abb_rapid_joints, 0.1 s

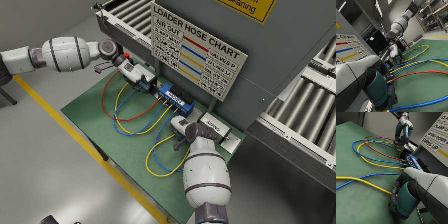R joints 99 41 -90 79 101 -45 -35, 823 -141 857, 0 0 -100, 44 90 0, 0, tips 24 49 132, 28 64 133, 9 54 89. L joints 96 40 -80 69 135 -53 -79, 856 119 939, 13 -38 -92, -11 91 -39, 9, tips 24 -37 134, 26 -79 135, 9 -54 93. Torso joints 471. Base. Camera 461 -324 1746, 42 29 -86, 65 -76 6
T_ROB_R: MoveAbsJ [99.2,41.1,-90.5,79.3,101.3,-45.4,-35.1], vmax, fine, tool0;
T_ROB_R: g_MoveTo 0.0;
T_ROB_R: Set_thumb [24.0,49.5,131.6];
T_ROB_R: Set_index [28.3,64.1,132.8];
T_ROB_R: Set_middle [8.9,53.9,88.8];
T_ROB_L: MoveAbsJ [95.5,39.8,-79.7,68.9,135.0,-52.6,-79.3], vmax, fine, tool0;
T_ROB_L: g_MoveTo 9.0;
T_ROB_L: Set_thumb [24.5,-37.4,133.5];
T_ROB_L: Set_index [26.0,-79.3,135.0];
T_ROB_L: Set_middle [8.7,-54.2,92.6];
Set_torso [470.8];
Set_base [0.0,0.0,0.0];

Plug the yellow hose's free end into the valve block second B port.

T_ROB_R: MoveAbsJ [99.2,41.1,-90.5,79.3,101.3,-45.4,-35.2], vmax, fine, tool0;
T_ROB_R: Set_thumb [27.0,63.5,123.6];
T_ROB_R: Set_index [31.3,52.1,125.9];
T_ROB_R: Set_middle [8.9,53.9,84.8];
T_ROB_L: MoveAbsJ [95.5,39.8,-79.7,68.8,135.0,-52.6,-79.3], vmax, fine, tool0;
T_ROB_L: g_MoveTo 9.2;
T_ROB_L: Set_thumb [24.9,-37.6,133.5];
T_ROB_L: Set_index [26.1,-79.2,135.0];
T_ROB_L: Set_middle [8.7,-54.3,92.7];
Set_base [0.2,0.1,0.0];
